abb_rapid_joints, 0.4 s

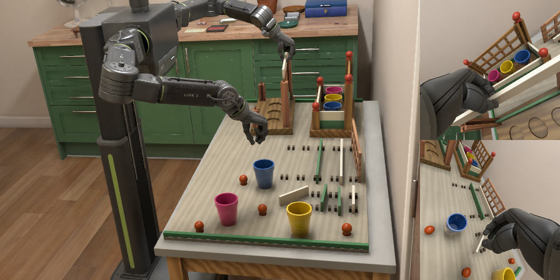R joints 95 75 -113 112 86 -35 -4, 480 -281 225, 0 0 -100, 76 64 0, 6, tips 12 30 104, 20 49 105, 5 49 106, -8 34 55, -18 33 50. L joints 79 80 -85 117 55 -67 57, 490 372 272, -6 3 -100, -97 -23 5, 4, tips 12 -28 105, 19 -43 104, 3 -46 106, -8 -34 55, -18 -33 50. Torso joints 794. Base. Camera 780 -1673 910, -27 86 -43, 96 26 -10
T_ROB_R: MoveAbsJ [95.3,75.2,-113.4,112.4,86.4,-35.5,-3.8], vmax, fine, tool0;
T_ROB_R: g_MoveTo 6.1;
T_ROB_R: Set_thumb [12.3,30.0,104.4];
T_ROB_R: Set_index [19.7,48.6,105.1];
T_ROB_R: Set_middle [5.4,48.8,105.5];
T_ROB_R: Set_ring [-8.0,34.3,55.1];
T_ROB_R: Set_little [-17.8,32.7,50.1];
T_ROB_L: MoveAbsJ [79.0,79.9,-85.5,116.9,55.4,-66.6,57.2], vmax, fine, tool0;
T_ROB_L: g_MoveTo 3.7;
T_ROB_L: Set_thumb [11.6,-28.5,105.1];
T_ROB_L: Set_index [19.2,-43.1,104.4];
T_ROB_L: Set_middle [2.9,-46.4,105.5];
T_ROB_L: Set_ring [-8.1,-33.6,55.4];
T_ROB_L: Set_little [-17.8,-32.7,50.0];
Set_torso [794.1];
Set_base [0.0,0.0,0.0];

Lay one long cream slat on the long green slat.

T_ROB_R: g_MoveTo 6.2;
T_ROB_R: Set_thumb [12.3,30.2,104.1];
T_ROB_R: Set_index [19.3,48.9,105.8];
T_ROB_R: Set_middle [5.4,48.9,105.6];
T_ROB_R: Set_ring [-8.0,34.3,55.2];
T_ROB_R: Set_little [-17.6,32.8,50.2];
T_ROB_L: MoveAbsJ [77.4,79.4,-86.2,116.4,53.5,-65.3,58.9], vmax, fine, tool0;
T_ROB_L: g_MoveTo 0.0;
T_ROB_L: Set_thumb [13.0,-42.6,100.8];
T_ROB_L: Set_index [17.2,-33.9,100.2];
T_ROB_L: Set_middle [3.2,-42.6,103.9];
T_ROB_L: Set_little [-17.6,-32.7,50.1];
Set_base [-0.1,0.0,0.0];
